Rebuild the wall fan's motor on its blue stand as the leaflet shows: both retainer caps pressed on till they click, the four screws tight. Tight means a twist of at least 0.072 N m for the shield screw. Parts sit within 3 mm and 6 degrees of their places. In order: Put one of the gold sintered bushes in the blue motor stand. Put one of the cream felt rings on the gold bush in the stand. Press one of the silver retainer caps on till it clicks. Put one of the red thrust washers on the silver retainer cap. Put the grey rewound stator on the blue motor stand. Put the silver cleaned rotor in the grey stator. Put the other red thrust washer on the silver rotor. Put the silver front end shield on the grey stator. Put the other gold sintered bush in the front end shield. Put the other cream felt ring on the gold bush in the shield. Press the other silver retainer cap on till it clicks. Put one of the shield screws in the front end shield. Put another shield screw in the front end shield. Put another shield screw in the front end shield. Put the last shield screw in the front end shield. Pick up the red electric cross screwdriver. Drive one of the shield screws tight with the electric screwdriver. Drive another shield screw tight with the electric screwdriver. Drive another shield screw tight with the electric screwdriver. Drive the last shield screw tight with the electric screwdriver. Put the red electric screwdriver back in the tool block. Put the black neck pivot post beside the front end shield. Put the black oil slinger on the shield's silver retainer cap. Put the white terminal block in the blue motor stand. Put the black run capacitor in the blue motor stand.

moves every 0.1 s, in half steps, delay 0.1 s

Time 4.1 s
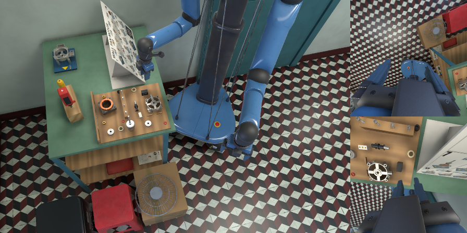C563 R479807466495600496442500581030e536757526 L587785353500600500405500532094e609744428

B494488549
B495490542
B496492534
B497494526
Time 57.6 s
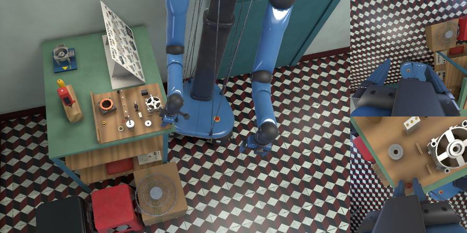C563 R504834412477597501506500600021e518778492 L608804361500600500401500516094e618763438

R500500500500500500495
hold
R500500500500500500495
hold
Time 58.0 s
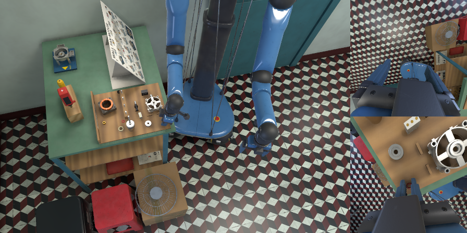C563 R504834412477597501506500600017e518778492 L608804361500600500401500516094e618763438

hold
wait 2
R500486500
R494472501
R465462508
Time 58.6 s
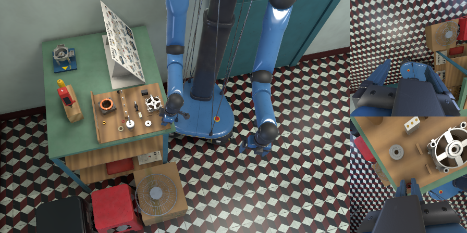C563 R504832412477597501506500600016e518778491 L608804361500600500401500516094e618763438

R429456514
R410454517498500502500
R402454520
R400456521
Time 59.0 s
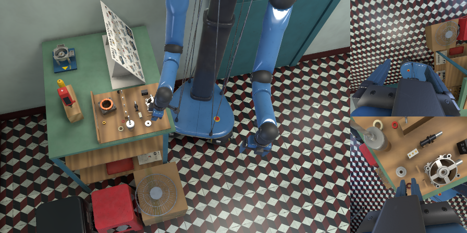C563 R488822415477597500506501600016e516778493 L608804361500600500401500516094e618763438

R400456519
R402456518498500502500
R400456519499500504500
R400456521
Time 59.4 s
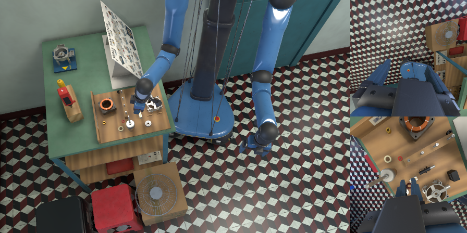C563 R466813420476597499506502600016e512777491 L608804361500600500401500516094e618763438

R400454519
R400454519498500502500
R402454520
R402452520
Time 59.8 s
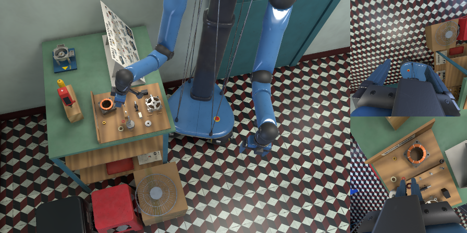C563 R444803424475597499506503600016e504775485 L608804361500600500401500516094e618763438

R404450520
R404448522500500502500
R405448524
R407446528
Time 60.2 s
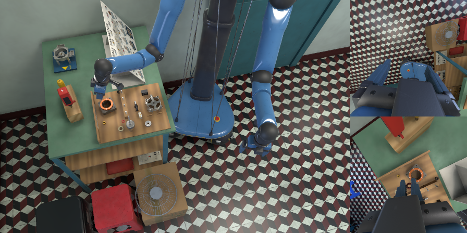C563 R420790429475597499506503600016e488769478 L608804361500600500401500516094e618763438

R408448530502500502500
R408450532
R409450536
R410454543
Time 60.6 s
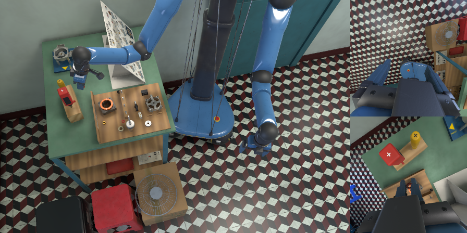C563 R399779436474597500506502600016e473761475 L608804361500600500401500516094e618763438

R411458549
R412466557
R416476565502500500500
R421488572
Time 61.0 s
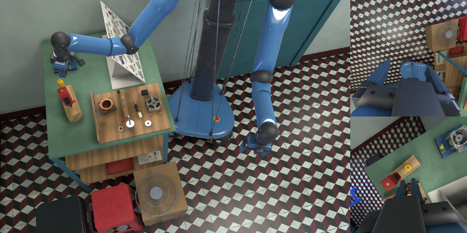C563 R380772449475597500506501600016e459752478 L608804361500600500401500516094e618763438

R426500579
R435514584
R444526588502500500500
R452538589
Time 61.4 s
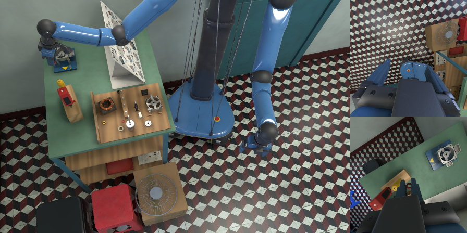C563 R365775467476597501506500600016e451747487 L608804361500600500401500516094e618763438

R460548590
R466556589
R472560586500500500500
R478564585
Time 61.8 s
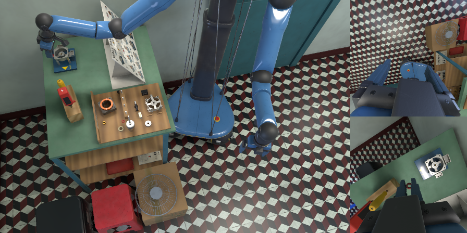C563 R357787487476597501505500600016e449746496 L608804361500600500401500516094e618763438

R484568584
R487572581500500498500
R489572579
R491564570
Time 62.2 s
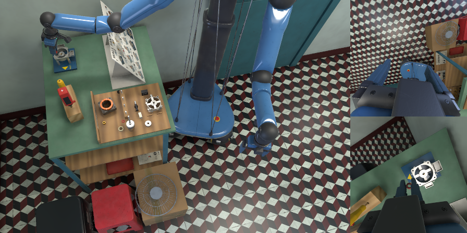C563 R353803505477597501505500600016e447744505 L608804361500600500401500516094e618763438

R495556558
R496538539
R500524524
hold
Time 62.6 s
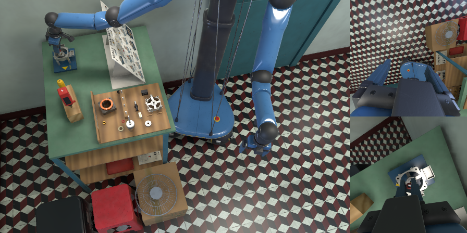C563 R352812515477597501505500600016e445742509 L608804361500600500401500516094e618763438

R500502502
hold
hold
hold
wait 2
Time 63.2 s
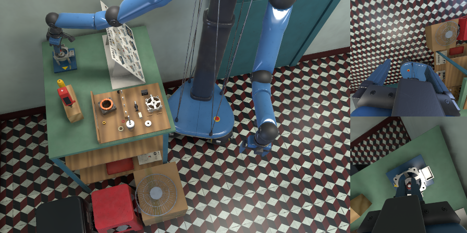C563 R352812515477597501505500600016e445742510 L608804361500600500401500516094e618763438

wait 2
R500520502500502500500
R500540502
R500532502
R500514500
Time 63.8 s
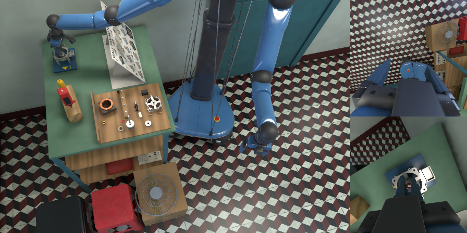C563 R353818515477597501506500600016e443739510 L608804361500600500401500516094e618763438

R500504500
hold
hold
hold
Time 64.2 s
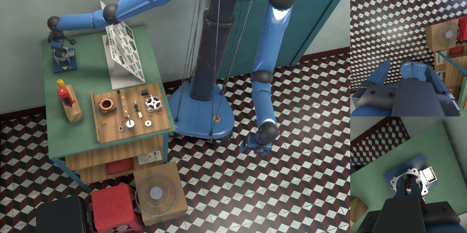C563 R352818515477597501506500600016e443739510 L608804361500600500401500516094e618763438

R500502500500500500510
R500502500500500500509
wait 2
R500492500
R500476500
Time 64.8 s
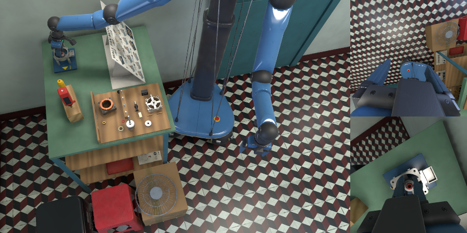C563 R352819515477597501506500600026e443740510 L608804361500600500401500516094e618763438

R502452500500498500500
R508424501500496500500
R514406500500494502500
R522400496500492502500
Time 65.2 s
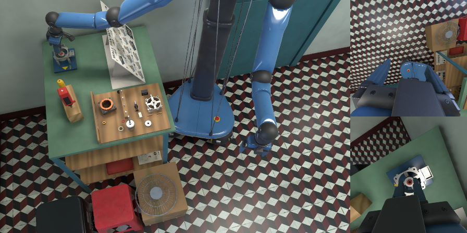C563 R353806515476597501504500600025e448746510 L608804361500600500401500516094e618763438

R529400489500490502500
R534402484500490502500
R544410472500488502540
R554422461501488504540
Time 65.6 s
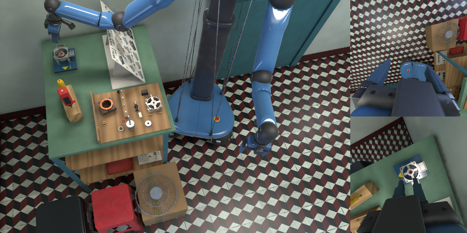C563 R359786513474597500498500600025e452750509 L608804361500600500401500516094e618763438

R562440445501488504540
R567462430501488504540
R566484422500486502540
R563500416500486502540
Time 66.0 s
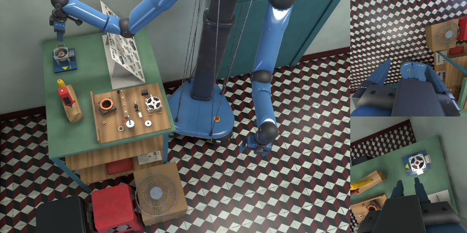C563 R374773499470595497487499599047e461759502 L608804361500600500401500516094e618763438

R559514413498486502539
R556524412498486502500
R554528412498486500500
R552532412498486498500
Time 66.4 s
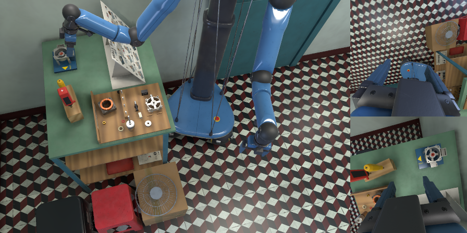C563 R385775482468595494478499598082e469764497 L608804361500600500401500516094e618763438

R552536412500486498500
R555538414499486496500
R558540419499488496500
R560544425501488494500
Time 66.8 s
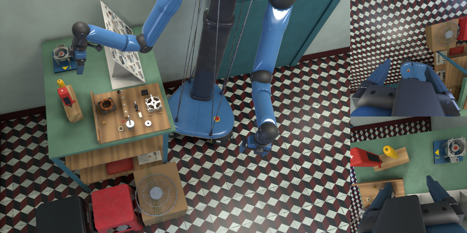C563 R399784461471595490467500594093e481770490 L608804361500600500401500516094e618763438

R561550431501488494500
R564556435501488494500
R563562443503488491500
R560570449503488491500
